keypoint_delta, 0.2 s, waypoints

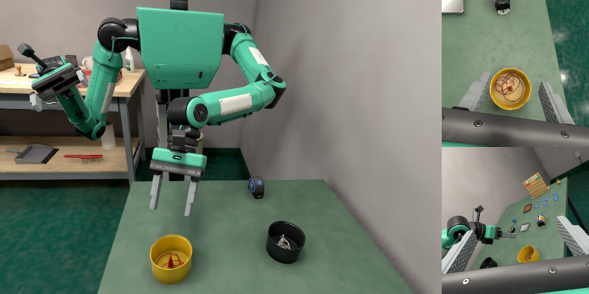R -379 205 604, 53 7 -84, -77 44 -45, 110. L -80 377 415, -10 84 -54, -98 0 19, 66. Camera 1396, 3 47 88, 100 -7 0

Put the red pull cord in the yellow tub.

done
